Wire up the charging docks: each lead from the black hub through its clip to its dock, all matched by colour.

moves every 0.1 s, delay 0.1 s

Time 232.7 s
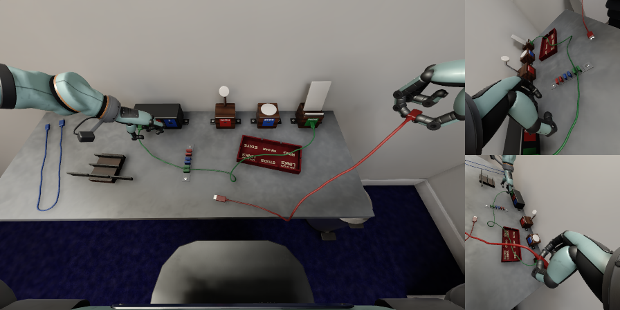C560 R574557298496600499447499585001t515529589i516546593m506538553e629569255 L441608331500600500406500465021t513484590i514438591m505464562e388517279 E500550

R537528497500507499500
R537528497499507499500t504521489i506478479
R536528497500506499500
R536528497500506499500
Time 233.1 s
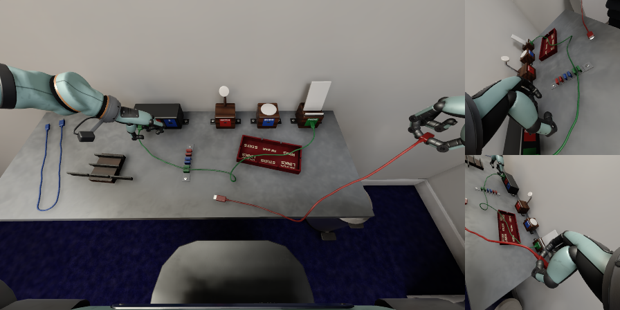C560 R590570297497600499456500590001t516528589i515546592m506538553e629580236 L441608331500600500406500465021t513484590i514438591m505464562e388517279 E500550

R536528497500507500500
R537528497500507500500
R537529497500507499500
R536529497500507499500
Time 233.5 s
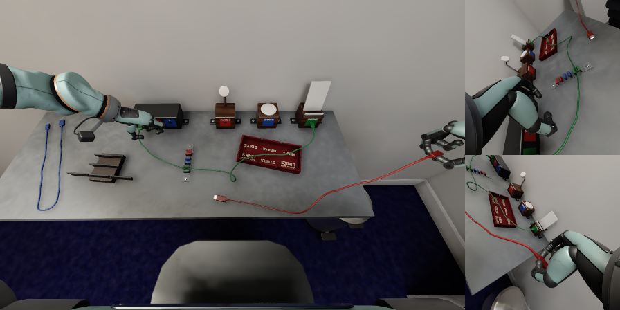C560 R606583296496600499466500594001t516528589i516546592m506538553e625588222 L441608331500600500406500465021t513484590i514438591m505464562e388517279 E500550

R536528497500506499500
R536528498500506499500
R535528498500507500500
R530524497500506500500
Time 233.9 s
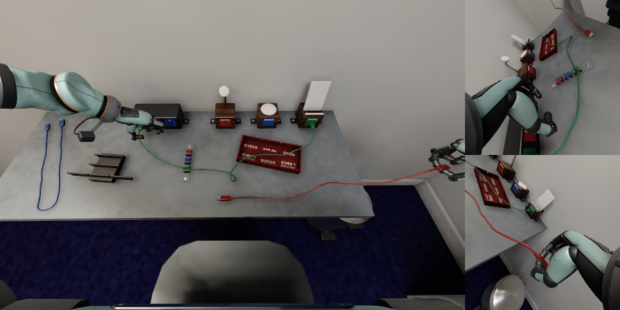C560 R622595295496600499475500597001t516528589i516546592m506538553e621593215 L441608331500600500406500465021t513484590i514438591m505464562e388517279 E500550

R523518498500504499500
R514511499
R505504499500501500500
hold
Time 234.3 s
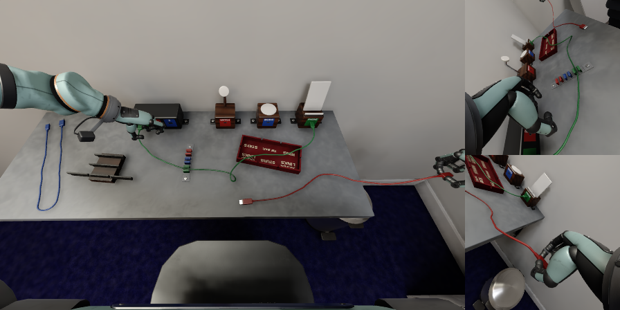C560 R629601294496600499479500598001t517528589i516546592m506538553e619594213 L441608331500600500406500465021t513484590i514438591m505464562e388517279 E500550

hold
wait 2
R498498499
hold
hold
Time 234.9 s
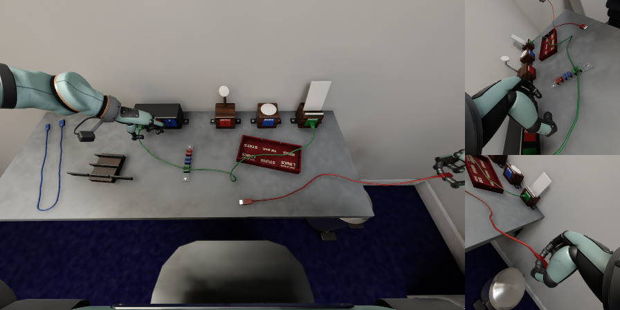C560 R629601294496600499479500598001t517528589i516546592m506538553e619594213 L441608331500600500406500465021t513484590i514438591m505464562e388517279 E500550

L509500493500497500500t500499500i500501500
L521501487500494500500t500498500i500502500e507494505
L532501481500492500500t500496499i500504499m500500499
L538502477500490500500t500499500i500500501m500500501
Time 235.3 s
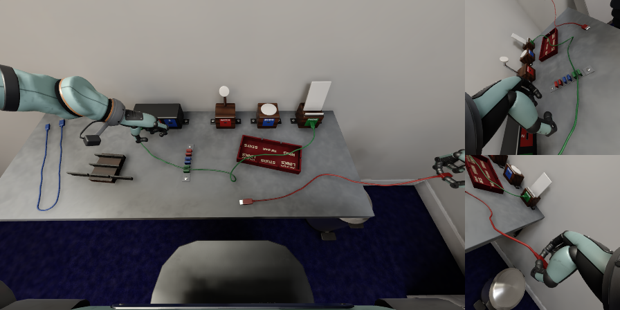C560 R629601294496600499479500598001t517528589i516546592m506538553e619594213 L447609328500600500408500460019t514483590i514439591m505464562e392513281 E500550

Rt501521488i506478478 L540501476500490500500t500501500i500499500
R500498500 L538501477500490500500m500500501e535484519
L538503476501489500500i500499500e536492520
L539504475500488500500
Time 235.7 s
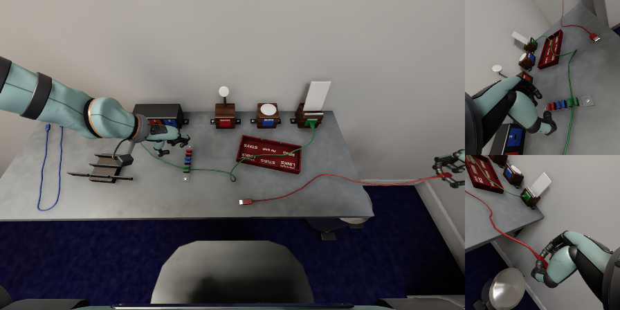C560 R628601295496600499479500598001t515528589i516546592m506538553e619594213 L464610318500600500416499446019t514483590i514439591m505464563e408506290 E500550

L542503474500486499500e541503522
L543505473500484499500e539512523
L542507474499482499500e538520524
L541508475499479499500e544528523
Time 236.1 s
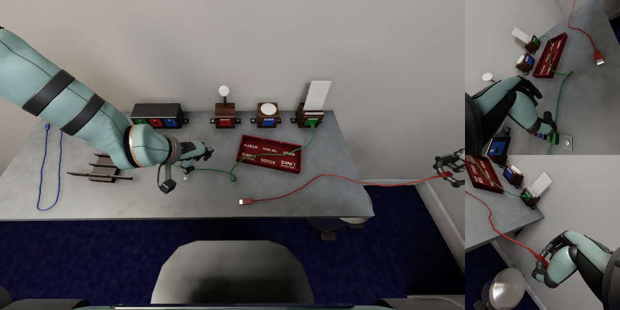C560 R628600294496600499479500598001t514528589i516546592m506538553e619594213 L483612306500600499430500428019t513483590i514438591m505464563e427509300 E500550

L539509475499477499500e545533521
L537511475499475499500e545543518
L535510477499475498500e548538511
L531511478499476498500
